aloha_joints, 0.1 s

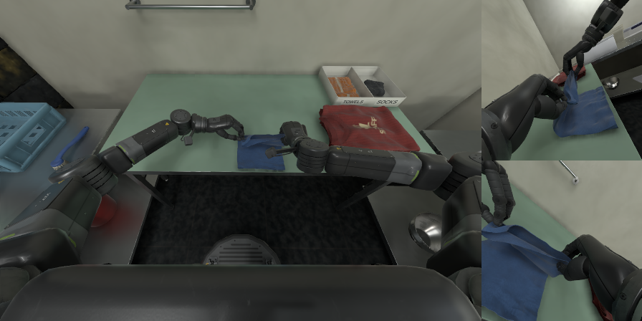R joints 69 51 -92 124 3 -71 89, 497 -163 99, 42 1 -91, 91 4 42, 0, tips 15 46 121, 20 58 126, 4 55 125, -13 50 122, -28 53 109. L joints 58 32 -69 73 -40 47 104, 508 6 90, -6 -65 -76, -22 75 -62, 0, tips 16 -47 122, 21 -59 126, 4 -53 125, -13 -51 121, -27 -53 110. Torso joints 296. Base. Head 0 54. Camera 83 0 574, 55 0 -83, 0 -100 0
[1.006, 0.559, -1.203, 1.280, -0.696, 0.818, 1.817, 0.00, 0.016, -0.047, 0.122, 0.021, -0.059, 0.126, 0.004, -0.053, 0.125, -0.013, -0.051, 0.121, -0.027, -0.053, 0.110, 1.199, 0.894, -1.610, 2.158, 0.055, -1.232, 1.553, 0.00, 0.015, 0.046, 0.121, 0.020, 0.058, 0.126, 0.004, 0.055, 0.125, -0.013, 0.050, 0.122, -0.028, 0.053, 0.109, 0.296, 0.000, 0.000, 0.000, 0.001, 0.948]

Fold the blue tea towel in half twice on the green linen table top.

[0.995, 0.557, -1.213, 1.281, -0.717, 0.861, 1.759, 0.00, 0.019, -0.067, 0.111, 0.020, -0.042, 0.119, 0.004, -0.047, 0.121, -0.013, -0.052, 0.121, -0.027, -0.054, 0.110, 1.109, 0.913, -1.678, 2.186, -0.219, -1.239, 1.675, 0.00, 0.019, 0.066, 0.111, 0.020, 0.041, 0.119, 0.004, 0.048, 0.121, -0.013, 0.050, 0.122, -0.028, 0.053, 0.109, 0.296, 0.000, 0.000, 0.000, -0.001, 0.948]
